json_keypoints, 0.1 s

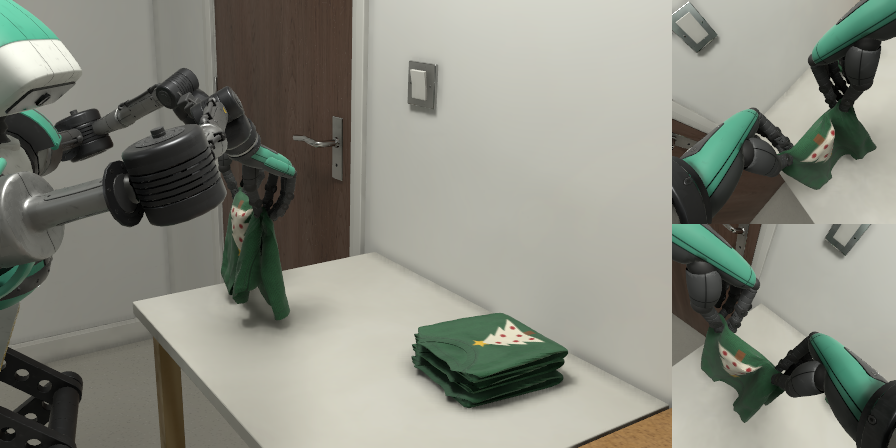R 494 73 212, -3 15 -99, 91 42 4, 0, tips 20 37 125, 21 53 127, 3 51 125, -13 47 122, -28 49 110. L 473 192 212, 2 -15 -99, -99 10 -3, 2, tips 11 -34 125, 21 -50 126, 5 -53 127, -13 -49 123, -28 -49 109. Base. Camera 285 -1195 593, 24 92 -30, 97 -25 1
{"right": {"points": [496.7, 55.1, 330.7, 484.5, 68.4, 211.7, 502.7, 76.8, 212.4], "thumb": [19.8, 37.1, 125.3], "index": [21.4, 53.4, 126.6], "middle": [2.9, 51.0, 124.8], "ring": [-12.6, 46.8, 121.7], "little": [-27.7, 48.6, 109.6]}, "left": {"points": [471.1, 209.5, 330.8, 462.3, 192.8, 211.7, 484.6, 190.5, 212.5], "thumb": [11.4, -34.3, 124.7], "index": [21.3, -50.3, 125.7], "middle": [5.3, -53.0, 126.6], "ring": [-13.2, -48.7, 122.6], "little": [-28.0, -48.9, 109.3]}, "base": [0.0, 0.0, 0.000]}

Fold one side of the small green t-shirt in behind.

{"right": {"points": [494.4, 64.7, 330.4, 482.0, 77.9, 211.4, 500.0, 86.5, 212.1], "thumb": [20.2, 75.9, 105.3], "index": [18.5, 28.3, 114.5], "middle": [4.3, 42.7, 120.7], "ring": [-12.6, 46.7, 121.7], "little": [-27.6, 48.5, 109.6]}, "left": {"points": [467.0, 219.3, 329.9, 459.5, 202.4, 210.9, 479.4, 200.6, 211.6], "thumb": [19.4, -72.6, 106.2], "index": [18.6, -28.0, 114.8], "middle": [4.7, -40.6, 119.5], "ring": [-12.7, -46.7, 121.7], "little": [-27.9, -48.9, 109.3]}, "base": [0.0, -0.2, 0.000]}
